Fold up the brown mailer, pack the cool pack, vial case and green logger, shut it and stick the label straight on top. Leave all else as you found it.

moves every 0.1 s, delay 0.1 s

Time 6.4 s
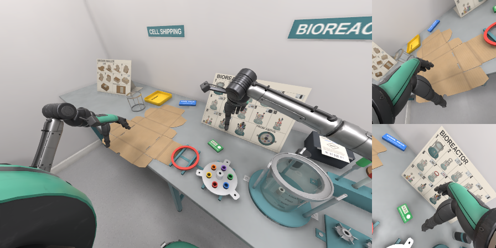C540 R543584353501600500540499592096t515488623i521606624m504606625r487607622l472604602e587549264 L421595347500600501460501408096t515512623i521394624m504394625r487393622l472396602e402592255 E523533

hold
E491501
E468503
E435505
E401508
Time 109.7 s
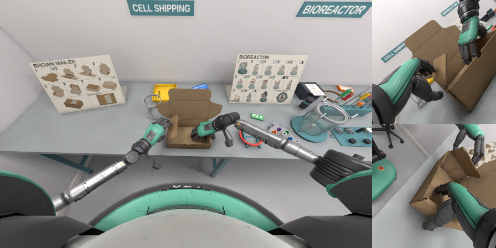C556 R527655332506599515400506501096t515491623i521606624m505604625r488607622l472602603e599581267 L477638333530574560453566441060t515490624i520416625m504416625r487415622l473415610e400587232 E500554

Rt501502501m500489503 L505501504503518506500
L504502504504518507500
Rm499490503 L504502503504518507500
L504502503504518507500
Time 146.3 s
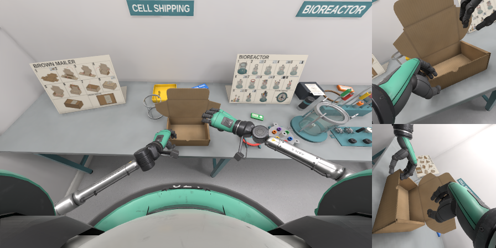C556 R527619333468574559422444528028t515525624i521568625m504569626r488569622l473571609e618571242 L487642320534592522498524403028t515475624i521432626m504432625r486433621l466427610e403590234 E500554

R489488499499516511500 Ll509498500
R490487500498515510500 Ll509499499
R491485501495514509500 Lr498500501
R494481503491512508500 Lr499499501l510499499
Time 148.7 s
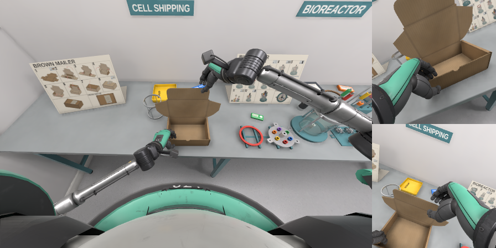C556 R520582352463592515502484599028t515525625i521568626m504568625r488569622l473571609e610558276 L486643320533592522498524403028t515475624i521432626m504432625r489432621l469427609e403590234 E500554

R493518509499500500500i500494500m500495500r500494500l500495500 L501506502498500499500t500496500i500506500m500505500r499504500
R492520510499499500500t500505500i500494500m500495500r500494500l500495500 L501506503498499499500t500494500i500506500m500505500r499505500l505502500
R490523509498499500500t500505500i500494500m500495500r500496501l500495500 L501505503t500495500i500506500m500505500r499505500l506504500
R488530508497499501500t500505500i500494500m500495500l500495500 L501505504t500496500i500506500m500505500l506505500
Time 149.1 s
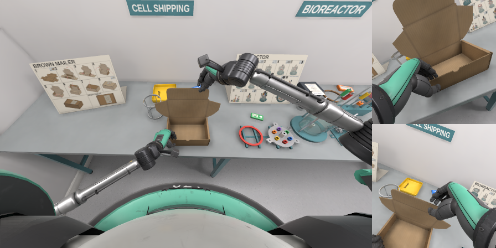C556 R518586356464592516501483599014t515532625i521561626m504562625r488555617l473565609e607560278 L486643321533592522499524403016t515470625i521439626m504438625r488436622l467430609e404591234 E500554

R487533507496498501500t500505500i500494500m500495500r499506506l500495500 L500505504498500498500t500495500i500507500m500505500r499505500l506505500
R488530503t500501500i500494500m500495500r498511511l500495500 Lt500495500i500507500m500505500r499505500l506506500
R489528501i500494500m500495500r498514513l500495500 Lt500495500m500505500r500506500l507506500
R498502505500500500500t500506498m500495500l500495500 L498502503499500500500t500495500m500505500r500506499l507507500 B500500500
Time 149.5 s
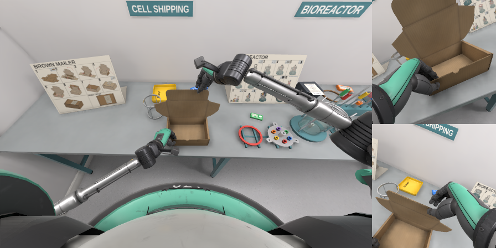C555 R516589359466593514499484599012t515527626i521554626m504555625r490540607l473558609e603561281 L486643323533592522499524403004t515465625i521447626m504445625r488439622l465434610e404591236 E500554

Rt501514497i500498499m500500499r498513516l500493500 Lt500497499i500504499m500500499r500510499l507510499
Rt501514497i500497498m500500499r498509511l500495500 Lt500495498i500504498m500499499r499512499l507515499
Ri500498499l500499500 Li500504498r499509500l506513500
Rr499504506l500500499 Ll506509500
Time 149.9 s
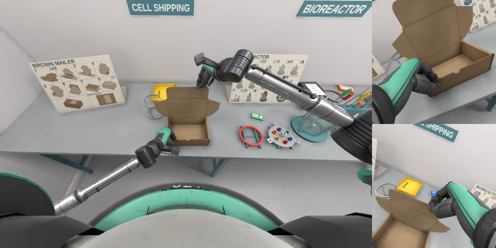C556 R517586359467593515499483599000t515539624i521551625m504554625r489544616l472552609e604560281 L487642322533592522498524403003t516466625i521451625m504446625r487446623l465443610e404591235 E500554

Rr499505504l500499500 Lt500488497i499505499m500501500r501507498l506504500
R499508498497500502500t500498500i500503500m500503500r499508504l499504501 Lt501480493i499508497m500503499r501505498
R500506496496500503500t500489501i500512501m500508501r498519505l499512501 Lt502474489i499511495m500504498r500504498l507501500
R501505495497501504500t500484501i501517501m500514501r498522505l500520500 Lr500503499
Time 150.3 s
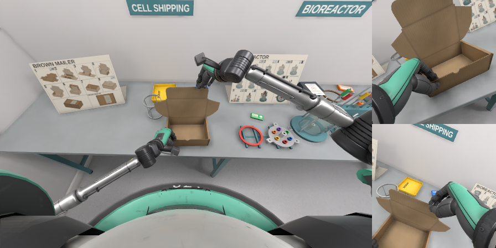C556 R517586359466593514499485599000t515539624i521552625m504556625r489545617l472554610e604560281 L487643322532592522498524403000t515465625i521451625m504448624r488448623l465447611e404591235 E500554

R502504495497501504500i500515500m500510499r499524504l500515499 L499502501500499499500t502475490i499512495m500503499l507502499
R503503495496500503500t500492500i500509499m501509499r499519502l501509499 Lt502478491r500504499
R502504496497500502500i499504499m501504498r500515501l500504500
R498512499498500502500r500514501 Lm500501500
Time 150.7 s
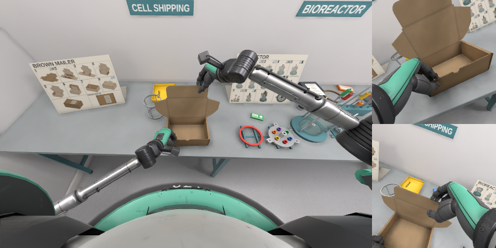C556 R518586356462592511500488599033t515524624i521569625m504576626r488567620l472572609e606560279 L487643322532592522498524403000t516464624i523451625m504450623r487448623l465446610e404591235 E500554

R493521501r500512501l500501500
R489530501m500493498r499509502
R486536500m499488499r499506502
R488532498m499482500r499505502
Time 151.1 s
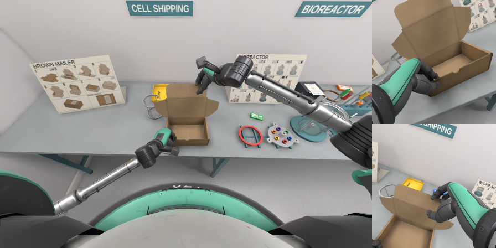C556 R516591358461591514501485599039t515524624i521570625m505585624r488573620l472573609e604562279 L486643322532592522498524403000t516464624i523450625m504450624r487448623l465446610e404591236 E500554

R493517499m500480499
Rm501481497r499506503
Rm501481496
Rm501482495
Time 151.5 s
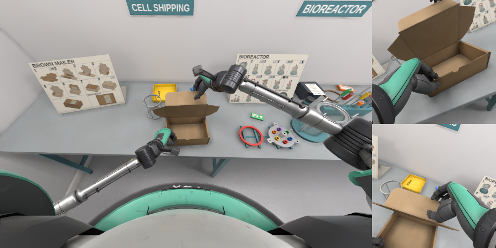C556 R514596357461591511501488599035t515524624i521570625m503577627r488569620l472573609e603565279 L487643322532592522498524403000t516464624i523450626m504450623r487449623l465447610e404591235 E500554

Rm501482494
Rm501482494r499511503
Rt500498500i500502500m501483494r498514503l500502500
R499497498t500496500i500504500m501486494r498518503l500504500
R499488497r498519503 Lt501478491i496513494m500502499r500504498l508502500
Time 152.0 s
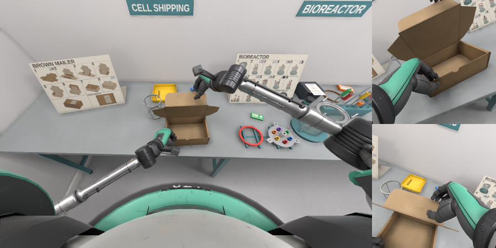C556 R514596357461592511501488599034t515523624i521570625m503574627r488567620l472573609e603565279 L487643322532592522499524403000t516464624i523450626m504450624r487449623l465447610e404591235 E500554

R499480498m501486493r498521503
R500477499m501486493r498519502e502489505
R501473500m500507502r501496499e502487506 Lt501478491i501512495
R501472501m500513505r501489498e501488506
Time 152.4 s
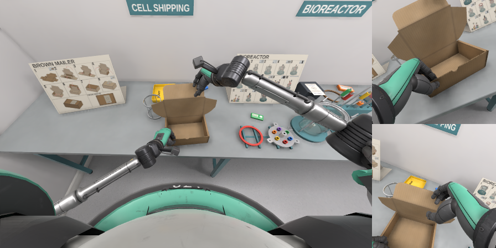C556 R514589356461591510501489599032t515520624i521574625m504561620r486587623l473576609e603562280 L487643322532592522499524403000t516463624i517450625m504450623r487450622l465448610e404591235 E500554

R500480501r501488498
R500491501m500506502
hold
hold
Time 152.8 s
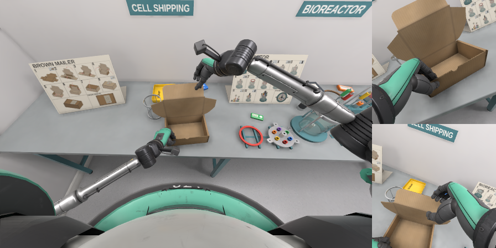C556 R514581357461591510500489599039t515520624i521574625m504573625r487575621l473576609e603559282 L487643322532592522499524403000t516462624i519449626m504450623r487450622l465448610e404591235 E500554

R500500500 Lt500479492
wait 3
R501500500
hold
R500500500
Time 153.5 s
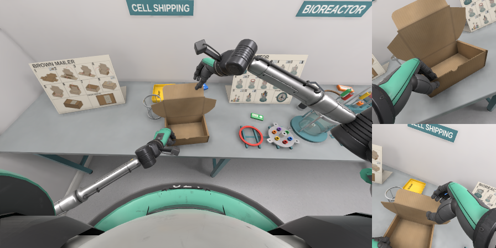C556 R514581356461591510500489599039t515520624i521574625m504574625r487575621l473576609e604559282 L487643322532592522499524403000t516462624i519449626m504450623r487450622l465448610e404591235 E500554

Lt499479491m501503498
R498501505498499499500
R493502519492497497500
R488503532486494496500
R485504537483493496500
